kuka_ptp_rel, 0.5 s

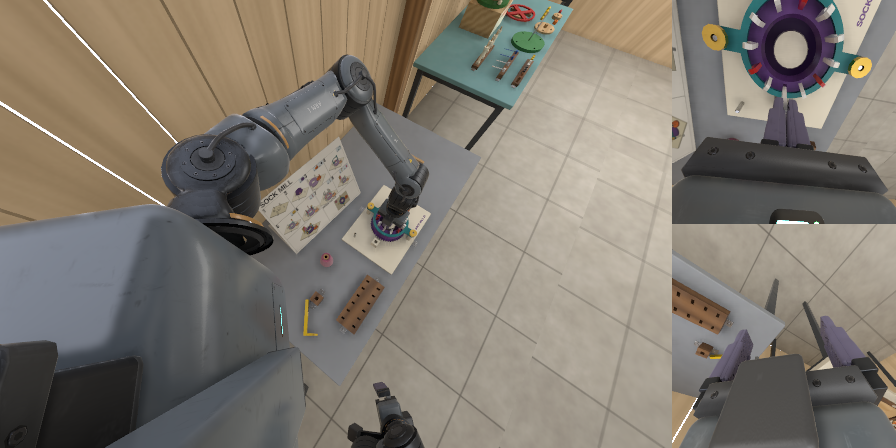R joints -29 7 -12 132 1 -103 13, 254 -197 220, 0 0 -100, 0 -100 0, 94. L joints 76 51 -120 91 -50 -9 -7, 423 344 146, 0 0 -100, 68 -73 0, 5. Torso joints 667. Base. Head 80 68. Camera 170 56 954, 6 37 -93, 98 -17 0

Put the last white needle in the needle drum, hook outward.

L: PTP_REL {A1 -1.90, A2 -1.21, A3 -0.14, A4 -1.73, A5 1.86, A6 -0.98, A7 -0.42}
L: GRIP(0.4)
